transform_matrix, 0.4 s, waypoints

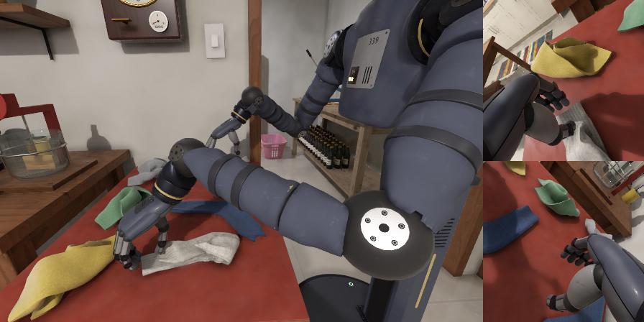R 467 -170 908, 0 -1 -100, 98 18 0, 66, tips 15 6 124, 21 87 125, 4 87 125, -12 88 121, -27 88 110. L 611 182 831, 0 0 -100, -94 -35 0, 26, tips 15 -27 124, 21 -67 125, 4 -68 125, -12 -69 121, -28 -71 109. Base. Camera 417 548 1161, -1 -94 -35, -100 2 -3
right matrix: -0.179 0.984 0.004 0.467 0.984 0.179 -0.006 -0.170 -0.006 0.003 -1.000 0.908; gripper: 0.066; thumb: 0.015 0.006 0.124; index: 0.021 0.087 0.125; middle: 0.004 0.087 0.125; ring: -0.012 0.088 0.121; little: -0.027 0.088 0.110
left matrix: 0.346 -0.938 -0.003 0.611 -0.938 -0.346 0.001 0.182 -0.002 0.002 -1.000 0.831; gripper: 0.026; thumb: 0.015 -0.027 0.124; index: 0.021 -0.067 0.125; middle: 0.004 -0.068 0.125; ring: -0.012 -0.069 0.121; little: -0.028 -0.071 0.109
base: 0.000 0.000 0.000

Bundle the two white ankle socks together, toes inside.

right matrix: -0.179 0.984 0.004 0.467 0.984 0.179 -0.005 -0.170 -0.006 0.003 -1.000 0.908; index: 0.021 0.088 0.125; little: -0.028 0.089 0.109
left matrix: 0.345 -0.939 -0.002 0.610 -0.939 -0.345 0.001 0.182 -0.002 0.002 -1.000 0.821; gripper: 0.028; thumb: 0.015 -0.025 0.125; index: 0.022 -0.069 0.125; ring: -0.013 -0.069 0.121
